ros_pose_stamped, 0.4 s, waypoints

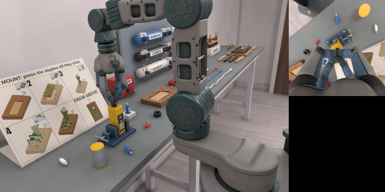R 417 -288 1027, 0 0 -100, 90 -43 0, 11, tips 0 -15 157, 16 0 157, 0 15 157, -15 0 157. Base. Camera 319 444 1307, -2 -93 -37, -100 5 -7
pose: {position: {x: 0.4174, y: -0.2884, z: 1.0271}, orientation: {x: -0.845, y: -0.535, z: 0.001, w: 0.001}}
gripper: {position: 0.0110}
thumb: {thumb_x: 0.0000, thumb_y: -0.0147, thumb_z: 0.1571}
index: {index_x: 0.0155, index_y: 0.0000, index_z: 0.1570}
middle: {middle_x: 0.0000, middle_y: 0.0153, middle_z: 0.1574}
ring: {ring_x: -0.0147, ring_y: 0.0000, ring_z: 0.1571}
base: {forward: 0.0000, left: 0.0000, turn_left: 0.000}

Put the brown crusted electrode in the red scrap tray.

pose: {position: {x: 0.4173, y: -0.2885, z: 1.0584}, orientation: {x: -0.845, y: -0.535, z: 0.001, w: 0.001}}
gripper: {position: 0.0000}
thumb: {thumb_x: 0.0000, thumb_y: -0.0043, thumb_z: 0.1524}
index: {index_x: 0.0012, index_y: 0.0000, index_z: 0.1495}
middle: {middle_x: 0.0000, middle_y: 0.0000, middle_z: 0.1489}
ring: {ring_x: -0.0002, ring_y: 0.0000, ring_z: 0.1498}
